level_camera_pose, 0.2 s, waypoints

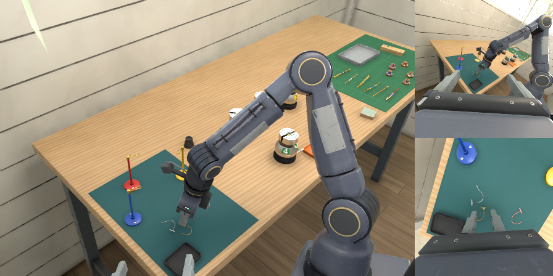R -42 840 684, -22 97 6, 31 1 95, 31. L -77 596 375, 9 28 96, 97 -23 -2, 110. Camera 880, 1 63 77, 100 -2 0
R490710421478597506531501595031 L481649344509528596597477498110

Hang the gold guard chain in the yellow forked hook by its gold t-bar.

R488713422491600502531500595031
